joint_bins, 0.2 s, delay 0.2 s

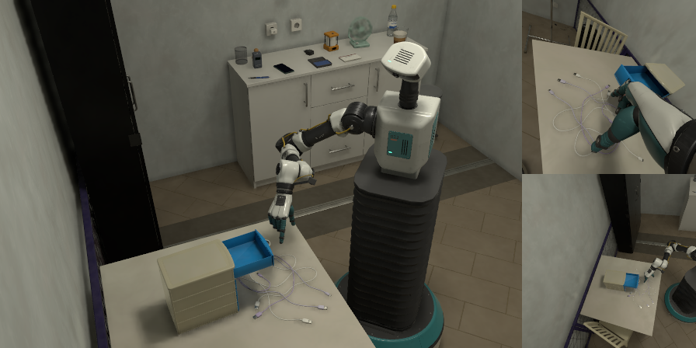R joints -5 56 134 40 -67 40, 431 -305 179, 9 16 -98, 100 2 10, 72, tips 15 -12 123, 15 105 124, 6 44 74, -10 40 67, -22 39 60. Torso joints 319. Camera 1717 260 1415, -73 -37 -57, -42 90 -5

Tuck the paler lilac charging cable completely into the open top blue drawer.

128 108 127 119 118 118 191 128 128 128 128 128 128 128 128 128 128 128 128 128 128 128 128
